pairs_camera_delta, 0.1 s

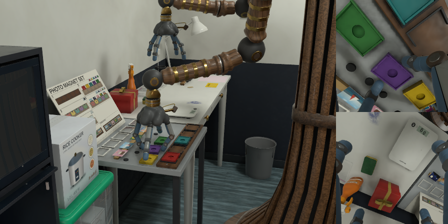R -10 -307 2042, 0 95 30, -53 26 -81, 195, tips 0 -110 179, 109 0 179, 0 109 179, -109 0 179. L -60 143 1569, 0 95 30, 99 5 -16, 60, tips 0 40 178, 146 0 158, 0 -40 178, -146 0 158. Base. Camera 631, 0 -95 -30

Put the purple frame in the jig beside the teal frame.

R: position x=+0 y=+0 z=+0 | L: position x=+0 y=+1 z=+0 rotation rx=+0.0 ry=+0.0 rz=-0.1 grip=-4 thumb thumb_x=+0 thumb_y=-3 thumb_z=+0 index index_x=+0 index_y=+0 index_z=+0 middle middle_x=+0 middle_y=+3 middle_z=+0 ring ring_x=-1 ring_y=+0 ring_z=-1 | base forward=+0 left=+0 turn_left=+0.0
